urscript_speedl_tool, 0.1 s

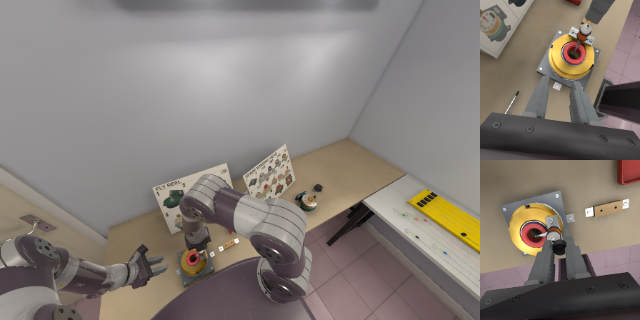R -172 786 257, 0 100 1, 92 0 40, 21. L -323 773 184, 44 81 39, 68 -1 -74, 34. Base. Camera 947, 0 69 73, 100 0 0

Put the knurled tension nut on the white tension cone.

speedl(in_tool([0.005, -0.030, 0.030, -0.01, -0.01, -0.13]), a=5) # right
rq_move(254) # right
speedl(in_tool([0.000, 0.000, 0.000, 0.00, 0.00, 0.00]), a=5) # left
rq_move(164) # left
set_base([0.000, 0.000, 0.00])
